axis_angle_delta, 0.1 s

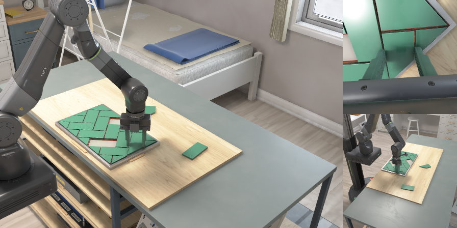R 491 -157 47, 0 0 -100, 71 -71 0, 49. Base. Camera -312 -1179 970, 59 62 -52, 73 -68 3

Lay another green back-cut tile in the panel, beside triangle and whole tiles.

position: 0.0 0.0 -0.1; gripper: 6.4
base: 0.0 0.0 0.0
